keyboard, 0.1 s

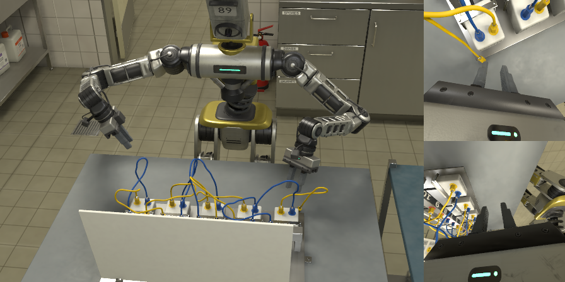R -323 1040 1505, 48 88 2, -3 -1 100, 28. L 232 1151 1377, -25 93 -29, -71 3 70, 28. Base. Camera 1240, -2 57 82, 100 4 0

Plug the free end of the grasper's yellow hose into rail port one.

L> d4 f1 w3 i2 e1 l1
